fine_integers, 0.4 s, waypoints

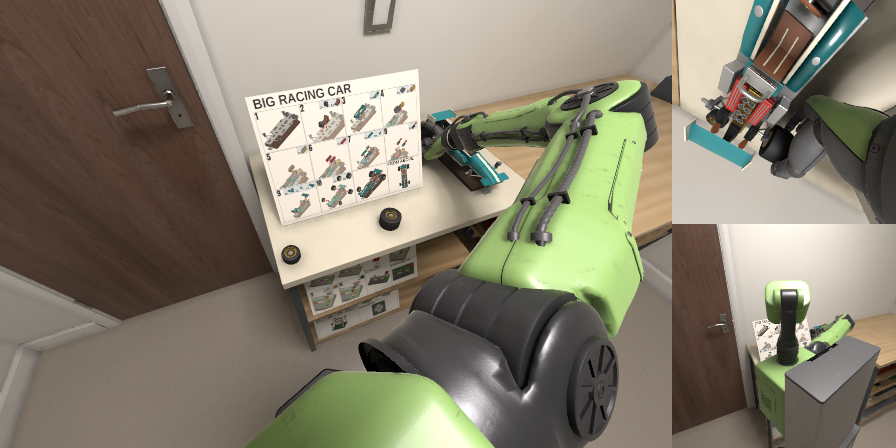R 505 -708 59, 96 -28 -7, -6 3 -100, 33, tips 12 14 124, 15 79 125, 6 45 63, -10 43 55. Base. Head -38 52. Camera 108 -46 513, 49 -38 -79, -61 -79 0
50532,-70795,5911,-10984,14743,-13713,3290,1243,1413,12436,1531,7891,12531,641,4514,6294,-1003,4320,5532,0,0,0,-6619,9086

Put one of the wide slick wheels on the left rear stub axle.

50610,-70805,5906,-10996,14739,-13730,4622,1449,364,12317,1546,8706,12529,641,4414,6894,-1002,4120,6132,5,0,-5,-6563,9090
